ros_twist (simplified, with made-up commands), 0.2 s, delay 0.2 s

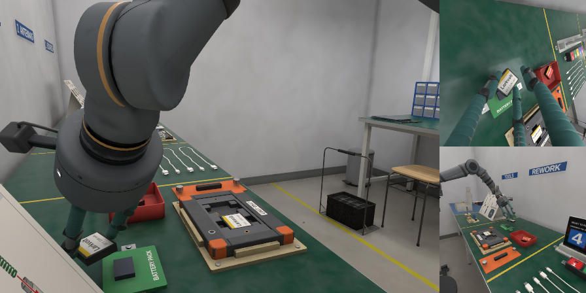R 683 250 76, 53 -37 -76, 70 -30 64, 51. Base. Camera 398 581 286, 26 -94 -22, -96 -27 0

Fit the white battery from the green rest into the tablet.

twist: {linear: {x: -0.114, y: -0.222, z: 0.023}, angular: {x: 0.05, y: -0.10, z: -0.39}}
gripper: {position: 0.046}
cmd_vel: {linear: {x: 0.000, y: 0.000}, angular: {z: 0.00}}
